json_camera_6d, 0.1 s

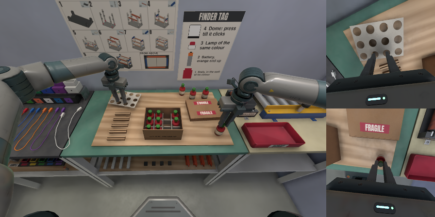R 301 76 621, 0 67 74, 100 0 0, 19. L -265 -50 790, 0 67 75, 98 16 -15, 38. Base. Head 0 48. Camera 613, 0 -67 -74
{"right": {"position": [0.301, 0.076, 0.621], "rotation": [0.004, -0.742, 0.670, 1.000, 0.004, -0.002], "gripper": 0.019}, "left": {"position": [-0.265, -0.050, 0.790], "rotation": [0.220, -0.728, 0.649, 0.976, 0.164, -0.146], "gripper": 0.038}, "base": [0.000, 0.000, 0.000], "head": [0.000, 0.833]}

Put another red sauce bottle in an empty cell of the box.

{"right": {"position": [0.300, 0.068, 0.613], "rotation": [0.004, -0.747, 0.665, 1.000, 0.004, -0.001], "gripper": 0.013}, "left": {"position": [-0.265, -0.050, 0.790], "rotation": [0.220, -0.728, 0.649, 0.976, 0.164, -0.146], "gripper": 0.038}, "base": [0.000, 0.000, 0.000], "head": [0.000, 0.833]}
